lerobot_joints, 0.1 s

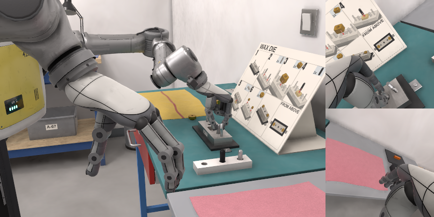R joints 72 94 -59 102 -95 65 -147, 600 -402 1052, 0 0 -100, 100 -5 0, 104, tips 9 -10 133, 25 112 135, 7 113 135, -11 113 131. L joints 76 53 -79 114 48 -89 105, 679 173 905, 0 0 -100, -91 -42 0, 0, tips 17 -39 134, 17 -62 135, 7 -48 68, -11 -46 60. Torso joints 640. Base. Camera 749 -801 1278, -23 92 -31, 97 23 -4
{"right_j1.pos": 72.4, "right_j2.pos": 93.5, "right_j3.pos": -59.0, "right_j4.pos": 101.8, "right_j5.pos": -95.0, "right_j6.pos": 64.7, "right_j7.pos": -146.5, "right_grip.pos": 100, "right_thumb_x.pos": 8.8, "right_thumb_y.pos": -10.0, "right_thumb_z.pos": 133.1, "right_index_x.pos": 24.9, "right_index_y.pos": 112.3, "right_index_z.pos": 134.9, "right_middle_x.pos": 6.5, "right_middle_y.pos": 112.7, "right_middle_z.pos": 135.3, "right_ring_x.pos": -11.4, "right_ring_y.pos": 113.1, "right_ring_z.pos": 131.3, "left_j1.pos": 75.8, "left_j2.pos": 53.0, "left_j3.pos": -78.8, "left_j4.pos": 114.0, "left_j5.pos": 48.4, "left_j6.pos": -88.8, "left_j7.pos": 104.6, "left_grip.pos": 0, "left_thumb_x.pos": 16.6, "left_thumb_y.pos": -38.8, "left_thumb_z.pos": 134.1, "left_index_x.pos": 17.4, "left_index_y.pos": -61.9, "left_index_z.pos": 135.3, "left_middle_x.pos": 6.9, "left_middle_y.pos": -48.1, "left_middle_z.pos": 68.2, "left_ring_x.pos": -11.2, "left_ring_y.pos": -45.6, "left_ring_z.pos": 60.4, "t1.pos": 640.1, "forward.pos": 0.0, "left.pos": 0.0, "turn_left.pos": 0.0}

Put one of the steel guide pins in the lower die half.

{"right_j1.pos": 72.5, "right_j2.pos": 93.5, "right_j3.pos": -59.0, "right_j4.pos": 101.8, "right_j5.pos": -95.0, "right_j6.pos": 64.8, "right_j7.pos": -146.5, "right_grip.pos": 100, "right_thumb_x.pos": 8.8, "right_thumb_y.pos": -9.9, "right_thumb_z.pos": 133.1, "right_index_x.pos": 24.9, "right_index_y.pos": 112.2, "right_index_z.pos": 134.9, "right_middle_x.pos": 6.5, "right_middle_y.pos": 112.7, "right_middle_z.pos": 135.4, "right_ring_x.pos": -11.4, "right_ring_y.pos": 113.0, "right_ring_z.pos": 131.4, "left_j1.pos": 75.5, "left_j2.pos": 52.9, "left_j3.pos": -79.0, "left_j4.pos": 113.9, "left_j5.pos": 48.0, "left_j6.pos": -88.6, "left_j7.pos": 104.7, "left_grip.pos": 0, "left_thumb_x.pos": 17.4, "left_thumb_y.pos": -49.8, "left_thumb_z.pos": 130.4, "left_index_x.pos": 19.1, "left_index_y.pos": -51.4, "left_index_z.pos": 131.7, "left_middle_x.pos": 6.8, "left_middle_y.pos": -48.0, "left_middle_z.pos": 68.0, "left_ring_x.pos": -11.2, "left_ring_y.pos": -45.2, "left_ring_z.pos": 60.8, "t1.pos": 639.8, "forward.pos": -0.1, "left.pos": 0.1, "turn_left.pos": 0.0}
